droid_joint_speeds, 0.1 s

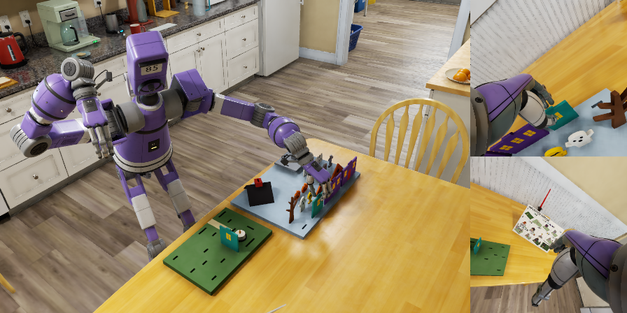R joints 152 60 -65 106 -89 115 -128, 418 -275 497, 0 0 -100, 99 -15 0, 96, tips 15 -12 123, 21 106 124, 4 106 125, -13 107 122. L joints 82 55 -49 81 44 -62 39, 641 399 105, 8 3 -100, -95 -29 -8, 22, tips 15 -28 124, 24 -65 125, 7 -65 125, -10 -40 66. Torso joints 402. Base. Camera 1500 -505 1111, -71 44 -55, 56 83 -5

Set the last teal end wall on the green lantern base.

[0.00, 0.00, 0.00, 0.00, 0.00, 0.00, 0.00, 0.00, 0.000, 0.000, 0.000, 0.000, 0.000, 0.000, 0.000, 0.000, 0.000, 0.000, 0.000, 0.000, -0.04, -0.02, -0.01, -0.04, -0.03, 0.06, 0.00, 0.77, 0.000, 0.000, 0.000, 0.000, 0.000, 0.000, 0.000, 0.000, 0.000, 0.000, 0.000, 0.000, 0.000, 0.000, 0.000, 0.00]
